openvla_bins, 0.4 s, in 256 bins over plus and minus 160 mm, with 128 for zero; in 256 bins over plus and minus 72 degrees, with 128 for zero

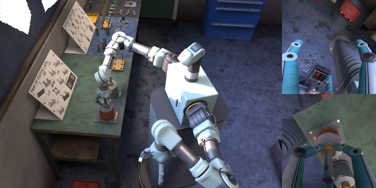R -231 63 1665, -2 69 73, -55 -61 57, 32, tips 0 -25 146, 21 12 146, -20 12 146. L 79 299 1095, -2 68 73, -87 -37 32, 142, tips 0 82 147, 71 -41 147, -71 -41 147. Base. Camera 1390, 2 -68 -73

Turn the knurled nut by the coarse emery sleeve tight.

128 127 127 128 128 128 33 128 121 131 137 132 133 119 134 133 128 128 128 128 128 128 255 128 128 128 128 128 128 128 128 128 128 128 128
